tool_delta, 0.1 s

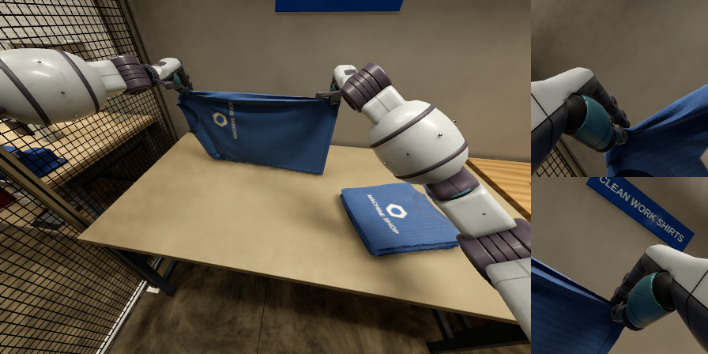R 253 219 684, 11 76 64, 13 -65 75, 0, tips 22 45 153, 29 65 156, 7 63 155. L -325 216 791, 12 76 64, -12 65 -75, 0, tips 20 -46 154, 32 -64 155, 5 -63 154. Base. Head 10 42. Camera 601, 0 67 74, 100 0 0

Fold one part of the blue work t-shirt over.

R499494501500500500501t504534485i499474488m500490494 L500507502500500500500t506465485i496524489m502510495 B500500500
